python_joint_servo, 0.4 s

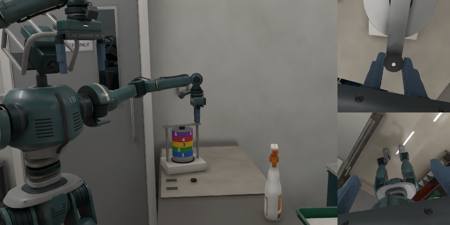R joints 156 8 -129 63 -24 106 -140, 408 -84 572, 0 0 -100, 0 -100 0, 110. L joints 69 107 -66 69 94 -97 -170, 208 725 261, 0 0 -100, -73 68 0, 28. Torso joints 489. Base. Camera 1139 -602 601, -63 75 -18, 77 64 -3
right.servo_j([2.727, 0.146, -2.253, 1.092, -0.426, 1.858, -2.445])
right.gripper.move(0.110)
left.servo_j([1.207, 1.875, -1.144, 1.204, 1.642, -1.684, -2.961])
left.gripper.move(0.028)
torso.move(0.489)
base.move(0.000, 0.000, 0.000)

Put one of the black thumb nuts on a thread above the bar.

right.servo_j([2.727, 0.145, -2.253, 1.091, -0.426, 1.858, -2.445])
left.servo_j([1.206, 1.875, -1.148, 1.206, 1.644, -1.681, -2.960])
left.gripper.move(0.043)
